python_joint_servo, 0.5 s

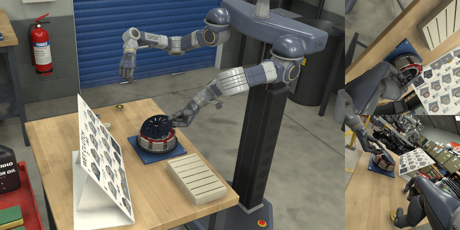R joints 77 62 -67 88 101 -77 -53, 485 -311 138, 14 21 -97, 55 80 25, 29, tips 16 17 107, 16 78 108, 6 43 74, -10 40 66, -21 39 60. L joints 4 92 -126 114 22 -87 -56, 477 14 115, 99 -13 9, -10 -5 99, 0, tips 16 -40 123, 23 -53 125, 4 -51 124, -10 -43 56, -22 -42 51. Torso joints 630. Base. Camera 1232 1084 950, -49 -69 -53, -83 55 5
right.servo_j([1.341, 1.089, -1.176, 1.530, 1.769, -1.346, -0.925])
right.gripper.move(0.029)
right.move_thumb(0.016, 0.017, 0.107)
right.move_index(0.016, 0.078, 0.108)
right.move_middle(0.006, 0.043, 0.074)
right.move_ring(-0.010, 0.040, 0.066)
right.move_little(-0.021, 0.039, 0.060)
left.servo_j([0.062, 1.604, -2.205, 1.987, 0.381, -1.512, -0.980])
left.gripper.move(0.000)
left.move_thumb(0.016, -0.040, 0.123)
left.move_index(0.023, -0.053, 0.125)
left.move_middle(0.004, -0.051, 0.124)
left.move_ring(-0.010, -0.043, 0.056)
left.move_little(-0.022, -0.042, 0.051)
torso.move(0.630)
base.move(0.000, 0.000, 0.000)

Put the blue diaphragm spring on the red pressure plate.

right.servo_j([1.336, 1.090, -1.176, 1.524, 1.769, -1.345, -0.926])
right.move_middle(0.006, 0.043, 0.073)
right.move_ring(-0.010, 0.041, 0.065)
left.servo_j([0.035, 1.590, -2.202, 1.954, 0.416, -1.543, -0.993])
left.move_thumb(0.017, -0.065, 0.112)
left.move_index(0.021, -0.043, 0.121)
left.move_middle(0.005, -0.043, 0.119)
left.move_ring(-0.011, -0.043, 0.056)
